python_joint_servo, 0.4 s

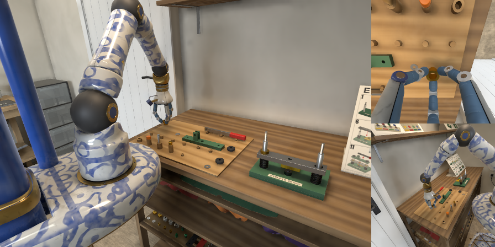R joints -33 38 3 97 -2 44 -36, 460 286 80, 0 1 -100, 29 96 1, 22, tips 0 -19 146, 16 9 147, -17 10 146. Torso joints 535. Base. Camera -104 -559 464, 59 72 -38, 76 -65 -6
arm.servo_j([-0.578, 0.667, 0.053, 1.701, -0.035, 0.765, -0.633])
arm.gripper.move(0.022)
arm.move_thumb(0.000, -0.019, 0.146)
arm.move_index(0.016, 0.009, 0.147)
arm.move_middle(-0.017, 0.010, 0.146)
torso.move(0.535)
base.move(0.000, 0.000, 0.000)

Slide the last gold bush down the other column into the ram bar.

arm.servo_j([-0.408, 0.535, 0.030, 1.845, -0.011, 0.758, -0.836])
arm.gripper.move(0.007)
arm.move_thumb(0.000, -0.011, 0.143)
arm.move_index(0.006, 0.003, 0.142)
arm.move_middle(-0.008, 0.004, 0.142)
